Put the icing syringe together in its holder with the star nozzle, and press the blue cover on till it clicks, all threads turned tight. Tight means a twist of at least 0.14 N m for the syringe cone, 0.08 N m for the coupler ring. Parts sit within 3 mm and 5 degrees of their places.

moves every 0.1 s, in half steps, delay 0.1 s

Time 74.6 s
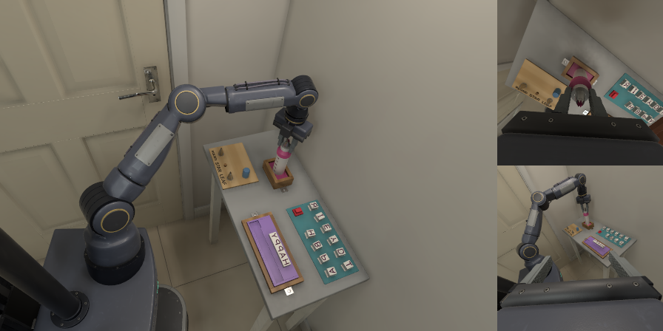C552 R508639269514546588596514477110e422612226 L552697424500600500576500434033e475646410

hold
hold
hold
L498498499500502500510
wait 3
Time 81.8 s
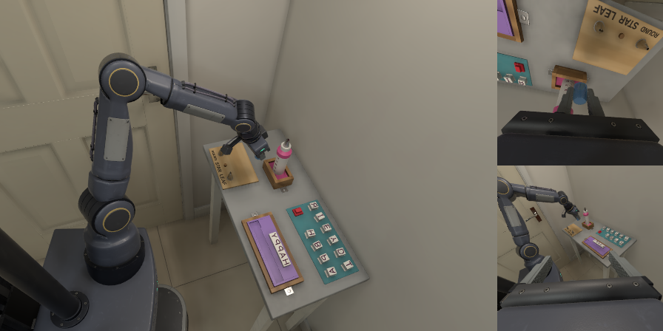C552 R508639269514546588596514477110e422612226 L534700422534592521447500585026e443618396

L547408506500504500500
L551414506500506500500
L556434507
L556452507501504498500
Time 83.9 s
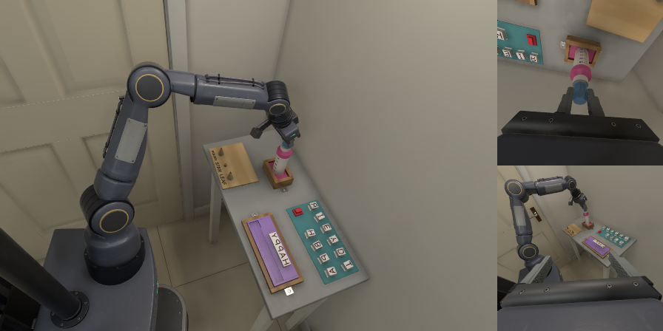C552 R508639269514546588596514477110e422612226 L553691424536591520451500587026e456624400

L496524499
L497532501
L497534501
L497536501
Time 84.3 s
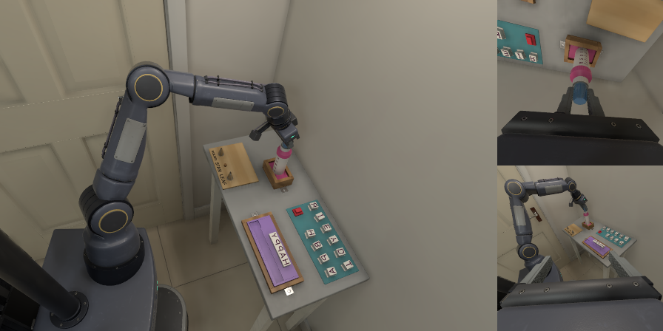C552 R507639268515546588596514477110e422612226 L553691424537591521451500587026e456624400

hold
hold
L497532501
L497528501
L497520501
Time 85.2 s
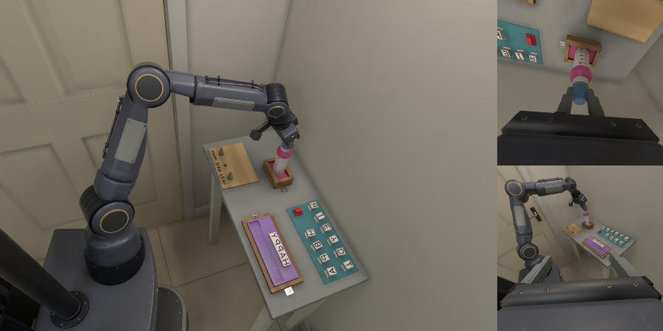C552 R508639269514546588596514477110e422612226 L553691424536591520451500587026e455624401

L497490498
L497490498499502502500
hold
hold
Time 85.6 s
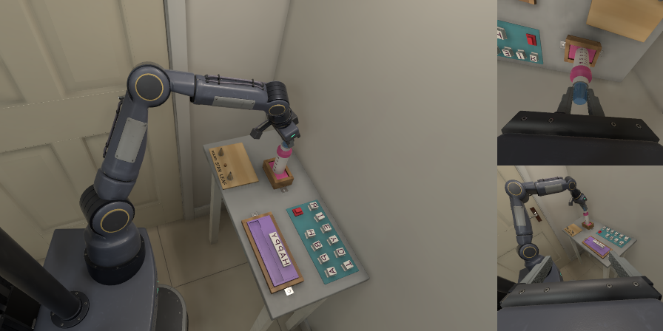C552 R508639269514546588596514477110e422612226 L553690424536591520451500587026e455624401

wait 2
L497502498
L497504498
L497506501
L497506501499500502516
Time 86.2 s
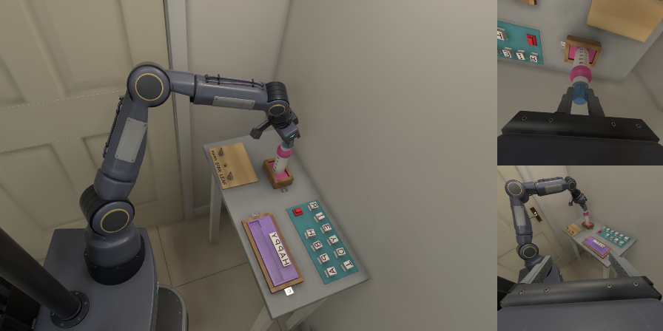C552 R508639269514546588596514477110e422612226 L553690424536591520452500587026e455624401

hold
hold
hold
L498496499
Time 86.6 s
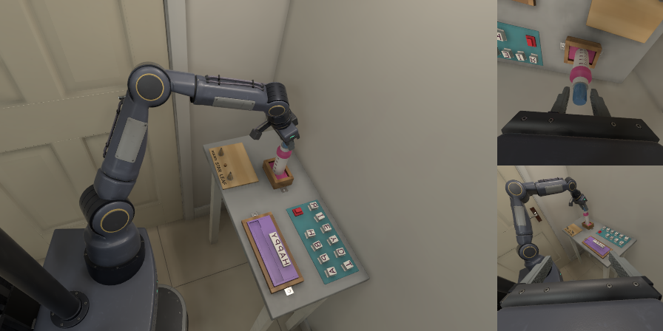C552 R508639269514546588596514477110e422612226 L553691424535592519452500587042e456625401

L497490498
L493480495500500500507
L484466491
L473454486500500500519
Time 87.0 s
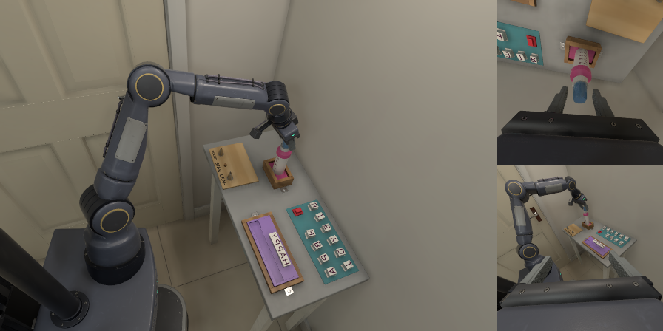C552 R508639269514546588596514477110e422612226 L552689424535592519452500587049e454623400

L458446476
L444444469500500500527
L437450464
L438462467
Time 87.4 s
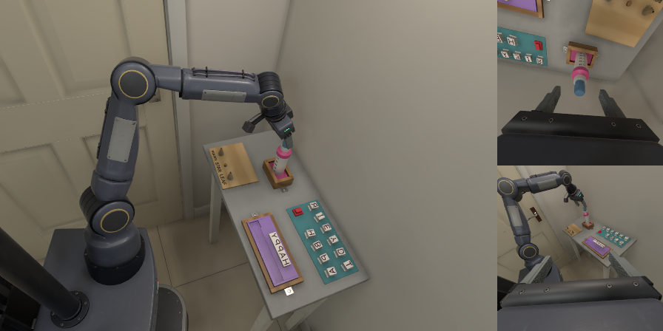C552 R508639269514546588596514477110e422612226 L543678419535592520451500587088e444617395

L454476475
L470486484
L486494493
hold
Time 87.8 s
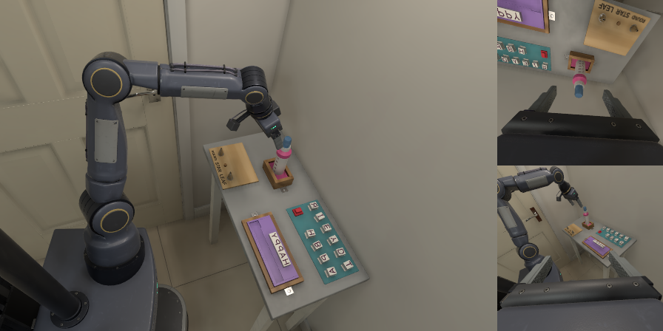C552 R508639268514546588596514477110e422612226 L535674414535592519452500587090e437614391

hold
hold
hold
hold
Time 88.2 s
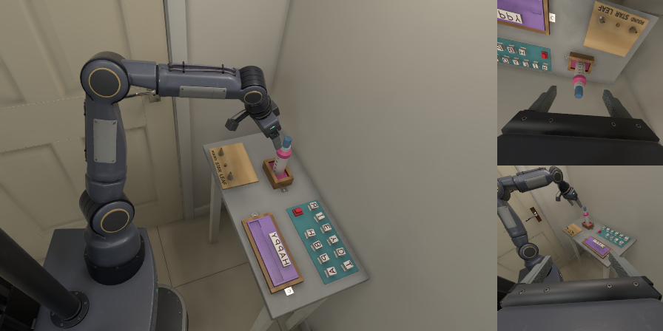C552 R508639269514546588596514477110e422612226 L535674414535592519452500587090e437614391

hold
hold
hold
hold
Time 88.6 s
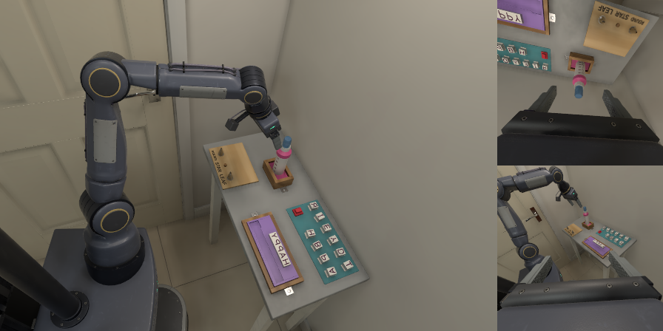C552 R508639269514546588596514477110e422612226 L535674414535592519452500587090e437614391

done
